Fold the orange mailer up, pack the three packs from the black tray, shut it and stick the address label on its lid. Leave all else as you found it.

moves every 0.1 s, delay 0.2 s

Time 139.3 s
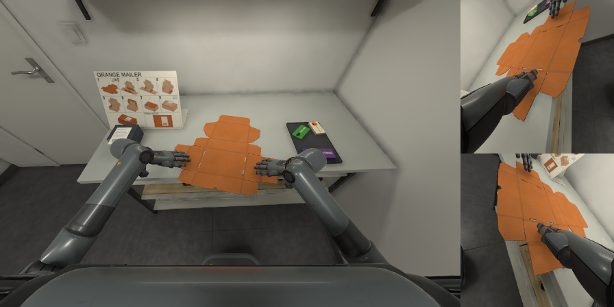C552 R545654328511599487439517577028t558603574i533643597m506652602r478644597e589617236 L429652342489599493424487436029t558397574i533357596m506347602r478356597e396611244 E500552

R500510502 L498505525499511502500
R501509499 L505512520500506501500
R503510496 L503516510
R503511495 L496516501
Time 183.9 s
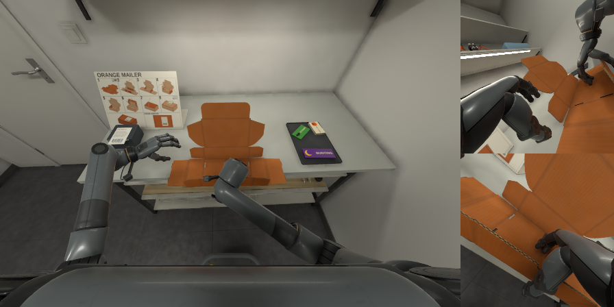C552 R497654332500600491500509600079t517500623i528596624m506595623r484586621e564624254 L434635357557574536438568461065t517494624i527413625m506412625r484414621e409619247 E500552

L504500509499500501500t500496500i500505500m500505500r500505500
L504501509497499502500t500496500i500505500m500505500r500504500
L504501509496499503500t500496500i500505500m500505500r500505500
L504502509496499503500t500496500i500505500m500505500r500505500
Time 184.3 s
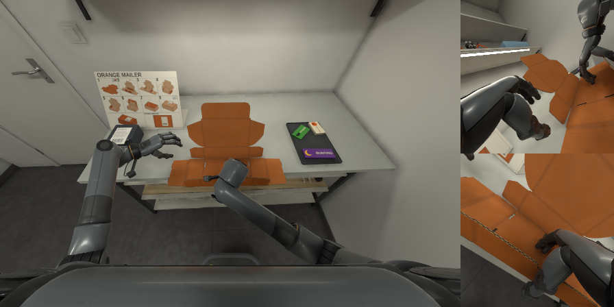C552 R497654332500600491500509600080t517499623i528596624m506596623r484586621e564624254 L436635359557574536437567460056t517490624i527418625m506417625r484419621e410618250 E500552

L504504509496499503500t500494500i500505500m500505500r500505500
L504506509495499503500t500496500i500505500m500505500r500505500
L504506510495499503500t500494500i500505500m500505500r500505500
L505507510495499503500i500505500m500505500r500504500
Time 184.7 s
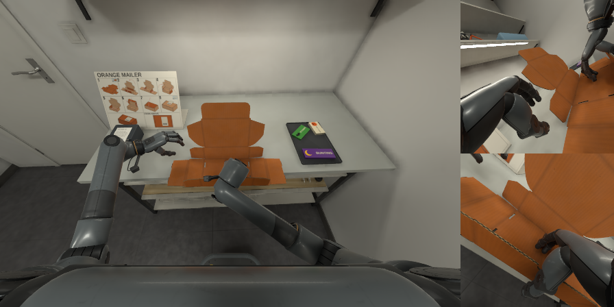C552 R497654332500600491500509600080t517499623i528596624m506596623r484586621e564624254 L438637363552580531434561455043t517484624i526424625m506424625r485425621e409617253 E500552

L505507510496499503500t500494500i500505500m500505500r500504500
L504508511496499504500i500505500m500505500r500504500
L504509511495499504500t500494500i500505500m500505500r500504500
L505510511495499503500i500505500m500505500r500504500
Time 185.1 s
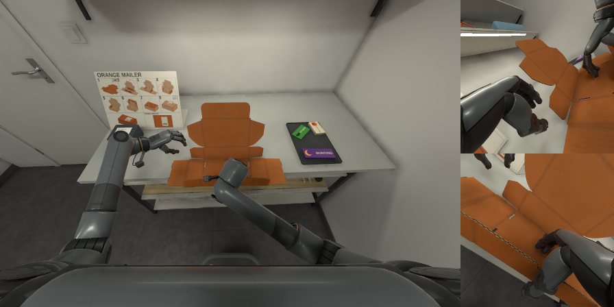C552 R497654332500600491500509600080t517499623i528596624m506596623r484586621e564624254 L440639366548583527433555450033t517479624i526430625m506429625r485430621e409616257 E500552

L505509510496499503500t500496500i500505500m500505500r500504500
L503506507t500496500m500504500r500504500
L500502503t499496500
Lt500498500i500502500
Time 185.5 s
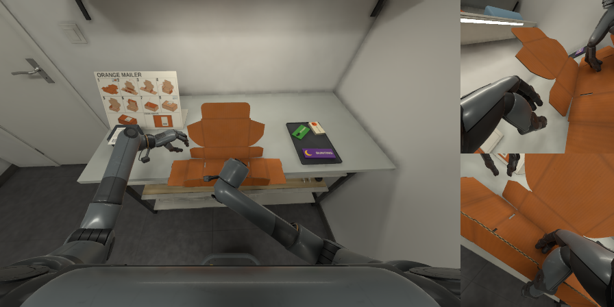C552 R497654332500600491500509600080t517499623i528596624m506596623r484586621e564624254 L442643371543588521431547446021t517473624i525436625m506436625r486435621e409615262 E500552

Lt500492498i500505499m500503499
Lt500498500i500501500m500501500
Li500499500
L500501501499500500500
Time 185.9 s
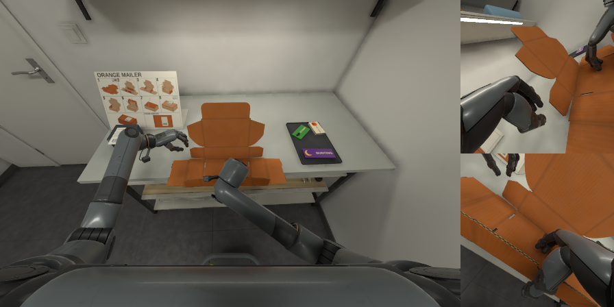C552 R497654332500600491500509600080t517499623i528596624m506596623r484586621e564624254 L442643371543588521431547446012t517468623i525440624m506439624r486437621e410614263 E500552

L500500501m500499500
L500500501
hold
hold
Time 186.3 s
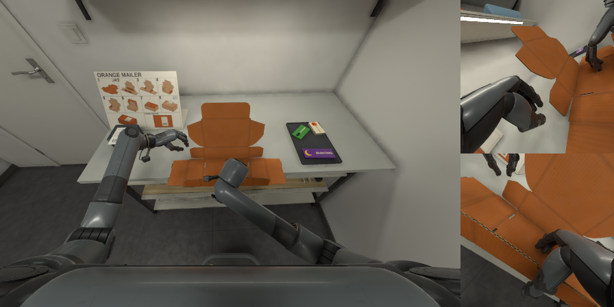C552 R497654332500600491500509600080t517499623i528596624m506596623r484586621e564624254 L442643371543588521431547445014t517469624i525438625m506438625r486437621e409614263 E500552

L508509499494498503500
L516516497487496506500
L518518497485495508500
L516517495486496507500
L507511485491498504500
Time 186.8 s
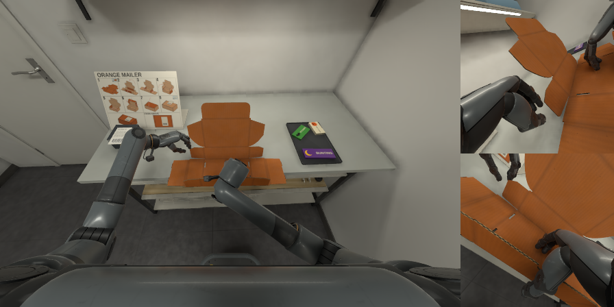C552 R497654332500600491500509600080t517499623i528596624m506596623r484586621e564624254 L445647370538591513430538439014t517469624i525438625m506438624r486437621e410615263 E500552

L498504474
L498501471502503498500
L504501475505506496500
L506499484508509494500
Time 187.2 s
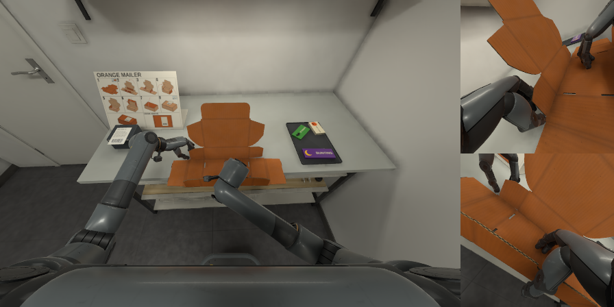C552 R497654332500600491500509600080t517499623i528596624m506595623r484586621e563624254 L449651364532595502431524432014t517469624i525438625m506438624r486437621e409616259 E500552

L506496492510511493500
L508495494511512494500
L511496490511513495500
L515496484511513497500
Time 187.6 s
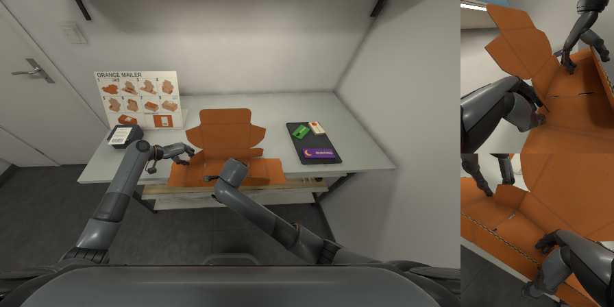C552 R497654332500600491500509600080t517499623i528596624m506595623r484586621e564624254 L451650355540591509425538445014t517469624i525438625m506438624r486437621e409618252 E500552

L520496480510513499500
L526497484505509502500
L530497491500505506500
L533498497498502509500
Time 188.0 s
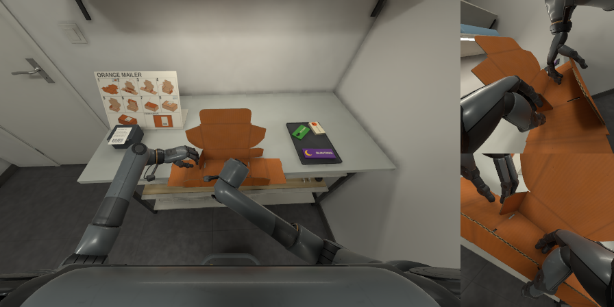C552 R497654332500600491500509600080t517499623i528596624m506595623r484586621e564624254 L458648348546587515419548468014t517469624i525439624m506438624r486437621e410619248 E500552

L533499503497500509500
L530501512497498507500
L524504519498497504500
L514504515499498502500r500499501
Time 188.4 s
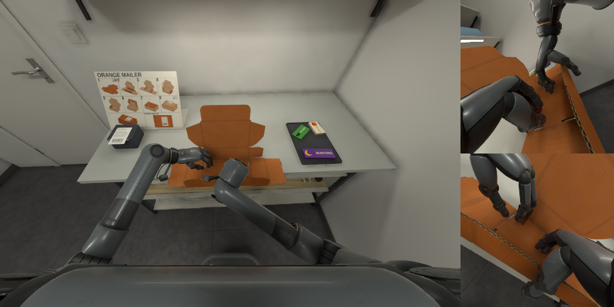C552 R497654332500600491500509600080t517499623i528596624m506595623r484586621e564624254 L471647345536592512412538471014t517469624i525438624m506438624r486438620e411619250 E500552

L504502506500499501500
hold
L498500498
L490498483501502498500e495503481
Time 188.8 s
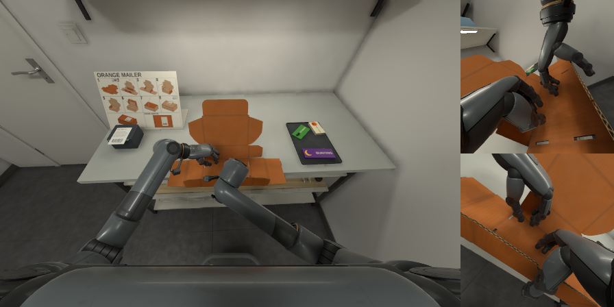C552 R497654332500600491500509600080t517499623i528595624m506595623r484586621e563624254 L478648350532594511412534467014t517469624i525438624m506438624r486438621e414619256 E500552

L481494467501503497500
L473484469501504494500
L470474480502505491500
L467473489503505490500
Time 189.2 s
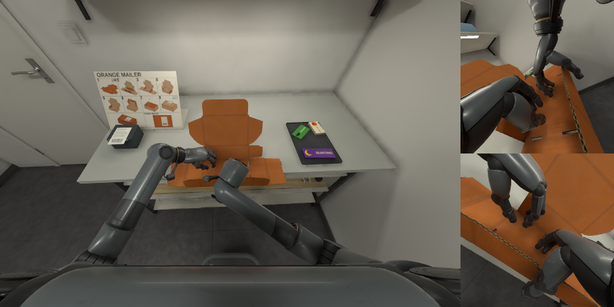C552 R497654332500600491500509600080t517499623i528595624m506595623r484586621e563624254 L474646342534593512412536470014t517469624i525438624m506438624r486437621e412620247 E500552

L465476495503503490500
L460486505502499492500
L456496515501496493500
L456500524501495494500
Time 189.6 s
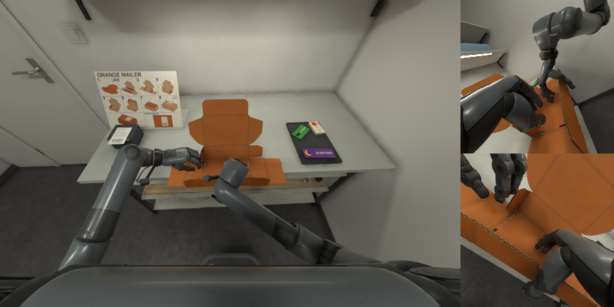C552 R497654332500600491500509600080t517499623i528595624m506596623r484586621e564624254 L462636336546588514415548476014t517469624i525438624m506438624r486437621e406618240 E500552

L461501527501495496500
L477501518500497498500
L492501507
hold
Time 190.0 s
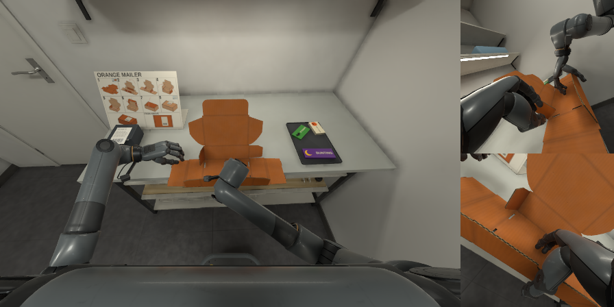C552 R497654332500600491500509600080t517499623i528595624m506596623r484586621e564624254 L444633343553582519422557473014t517469624i525438624m506438624r486437621e404616245 E500552

hold
L503501480500504500500
L506502460500507500500
L508503452500508501500
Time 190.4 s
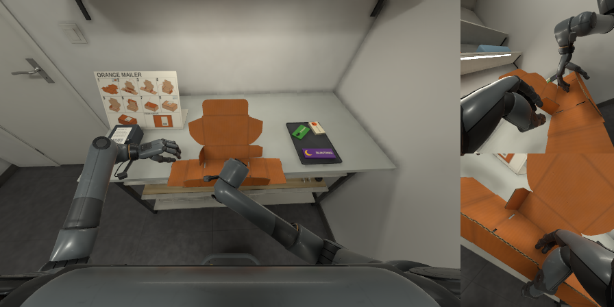C552 R497654332500600491500509600080t517499623i528595624m506595623r484586621e564624254 L440633346554582520423557472014t517469624i525438624m506438624r486437621e403615246 E500552

L509504452501508501500
L510509453504506503500
L510515455506503506500
L510523462508502507500
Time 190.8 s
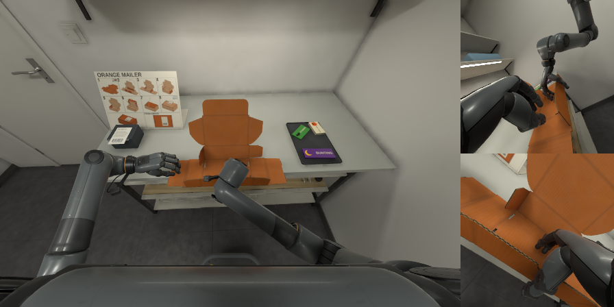C552 R497654332500600491500509600080t517499623i528595624m506595623r484586621e564624254 L443634326555582515420557481014t517469624i525438624m506438624r486437621e403616231 E500552

L511530473509501508500
L512538490510501509500
L511541505510501508500e515506496
L506527521506501505500
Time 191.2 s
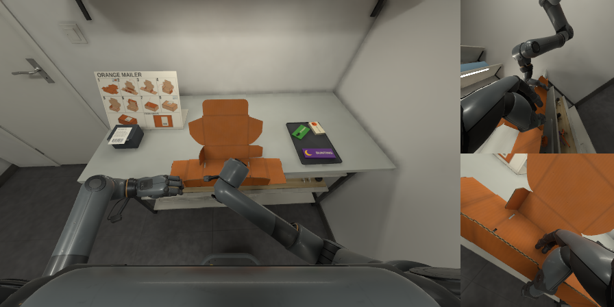C552 R497654332500600491500509600080t517499623i528595624m506596623r484586621e564624254 L448644310547585524414550490014t517469624i525438624m506438624r486437621e407614212 E500552

L501507531501501502500
L502495530494502499500
L507490525488503496500
Ri500499501m500499502r499509500 L511487519485504495500r500500499
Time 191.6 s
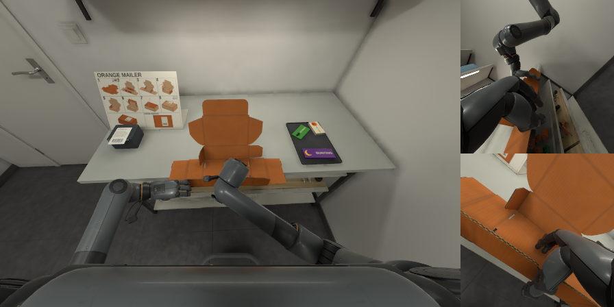C552 R497654332500600491500509600080t517499623i528595624m506596623r484586621e563624254 L450655317540586532410544496014t517469624i525438624m506438624r486437621e410617217 E500552

L513487517485504494500
L513490523489504496500
Rt500499500 L512494529493503499500
L513497530497503502500r500498501
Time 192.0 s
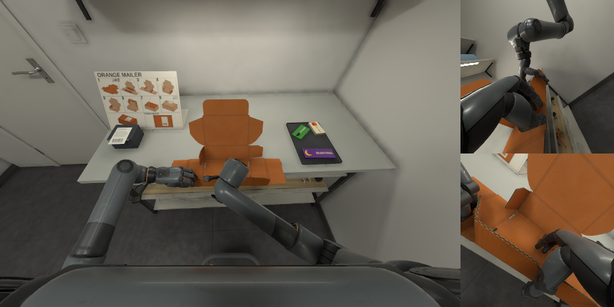C552 R497654332500600491500509600081t517499623i528596624m506596623r483593621e564624254 L455650325547587512413549492015t517469624i525438624m506438624r486439620e407619234 E500552

L516499526499503504500
Ri500498500 L524499515500504505500
L532499502500504506500
Ri500497500m500497502 L532500489500504506500
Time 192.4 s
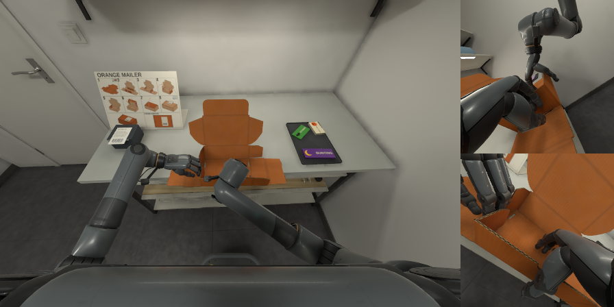C552 R497654332500600491500509600082t517498623i528596625m506596623r483595621e564624254 L461648336546589504412546493014t517469624i525438624m506439624r486437621e409618249 E500552

L526500481500503505500
Rt500501500m500497503 L515500486500502503500i500498500
Ri500497501 L505501495
Li500498501
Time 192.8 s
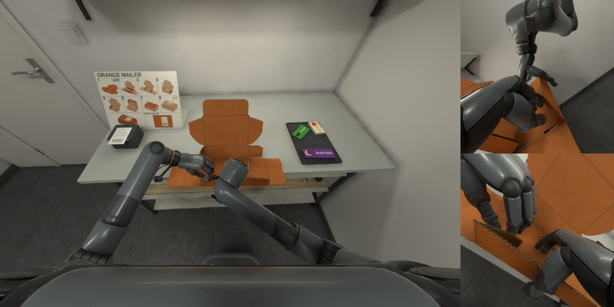C552 R497654332500600491500509600081t517498623i528596624m506596623r483595621e564624254 L473647332538592501408538498014t517469624i525439624m506438624r486437621e410619250 E500552

R500513497m500496503 L498499503499499500500
Rm500496503 L490488511500496498500
L482474519501493495500
Rt500500501 L478464514501491491500
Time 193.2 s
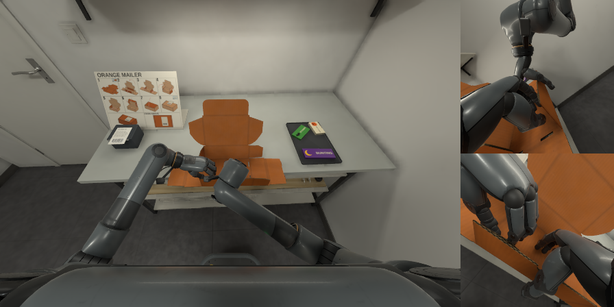C552 R497654332500600492500508600080t517498623i528594625m506596624r483595621e564624254 L475647331538593501407538499015t517469624i525437625m506438624r486437621e410619250 E500552

Ri500501500 L476462505501491489500i500501499
Rm500496503 L466477503501490491500e497502483
Rt500501500i500502499 L455494508501489493500e497501485
Rm500495503 L450504515501489495500e496498492
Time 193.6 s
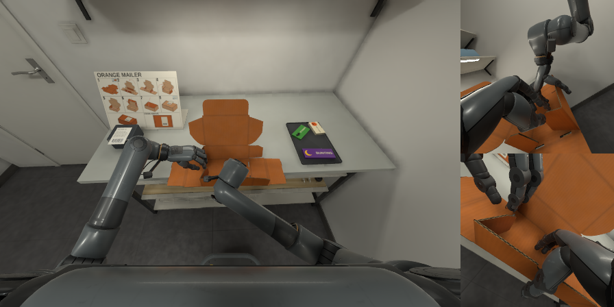C552 R497654332500600492500508600080t517498624i528593625m506596624r483595621e564624254 L467635336546589506412546490015t517469624i525437625m506438624r486437621e408618248 E500552

L451505522500489496500
L464505530500490496500
Rm500495502 L480505538501491496500
L490505547501493497500
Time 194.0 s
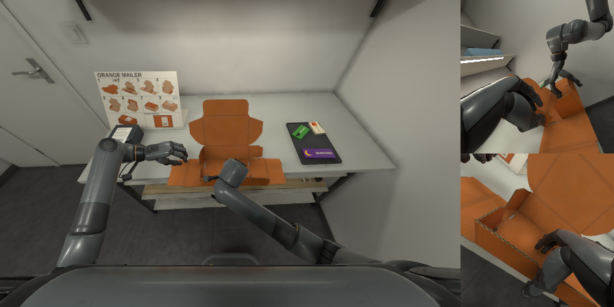C552 R497654332500600492500508600080t517499624i528595624m506596625r483595621e564624254 L446631342553583517421556475015t517469624i525438624m506438624r486437621e406618245 E500552

L495505553501494498500
L498505556501494499500
L499505552501495499500
L500503532
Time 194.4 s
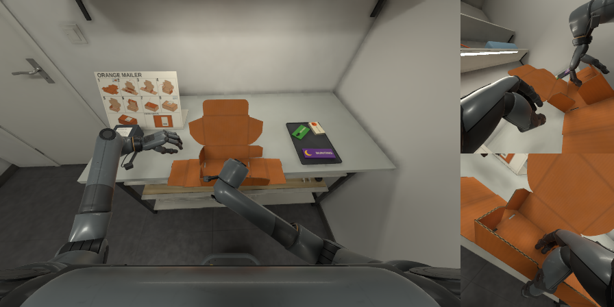C552 R497654332500600492500508600080t517499624i528595624m506596625r483595621e564624254 L440633361555580524427560467015t517469624i525438624m506438624r486437621e408615259 E500552

Rt499500499 L500502512
hold
hold
Rm500495502
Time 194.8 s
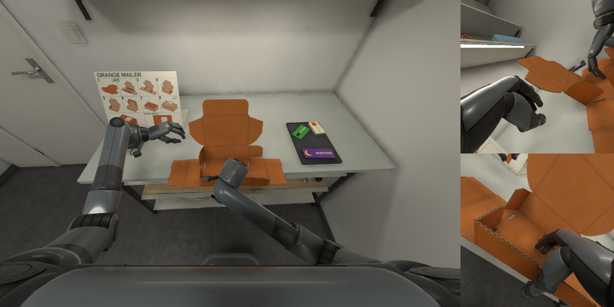C552 R497654332500600492500508600080t517499624i528595624m506595625r483595621e563624254 L439633375555579527429562465015t517469624i525438624m506438624r486437621e410611271 E500552

hold
L510505510
Rm500495501 L527510523500501500500
Rt501500501 L538512533500503500500
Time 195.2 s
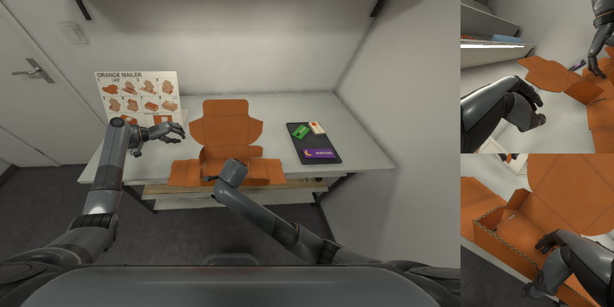C552 R497654332500600492500508600080t516498623i528595624m506595625r483595621e564624254 L440634376555579528429561465015t517469624i525438624m506438624r486437621e411611271 E500552

L541514536500503500500
Rm500494502 L532507523
L514495501
Rm500495503 L501487485
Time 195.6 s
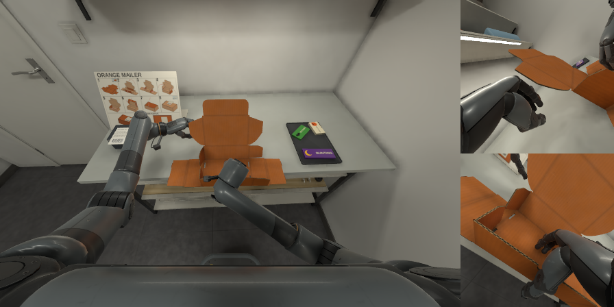C552 R497654332500600491500509600081t517498624i528595624m506595624r483595621e563624254 L456638388556579525428562467015t517469624i525438624m506438624r486437621e419606283 E500552

Rt500501500i500500501 L498487480500500500500
L500489480
L501491481
L500493480
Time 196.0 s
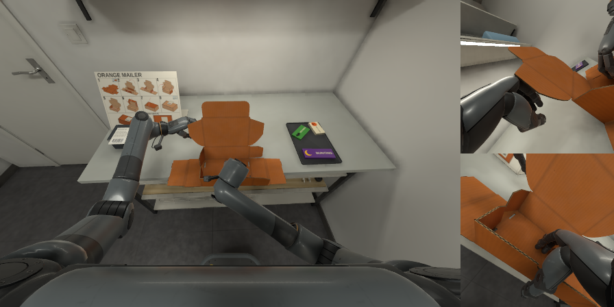C552 R497654332500600491500509600081t517498624i528595625m506596624r483595621e564624255 L458633382556579526428561468015t517469624i525438624m506438624r486437621e419610279 E500552

L499494479
Ri500500499m500494503 L499495478
L500496478
Rt499500500 L500498484
